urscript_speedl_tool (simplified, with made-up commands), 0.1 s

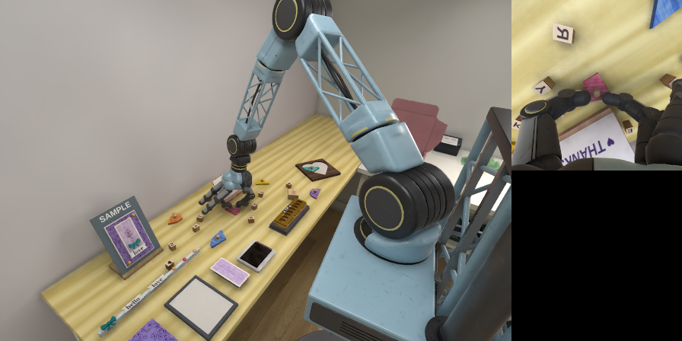R -67 745 928, -11 99 -5, -94 -12 -33, 18, tips 0 -22 158, 30 124 157, 0 19 160, -30 125 157. Camera 765, 2 52 85, 100 -3 0

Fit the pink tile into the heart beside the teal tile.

speedl(in_tool([0.000, 0.000, 0.000, 0.00, 0.00, 0.00]), a=5)
rq_move(228)
set_thumb([0.000, 0.019, 0.000])
set_index([0.000, 0.000, 0.000])
set_middle([0.000, -0.016, 0.000])
set_ring([0.000, 0.000, 0.000])
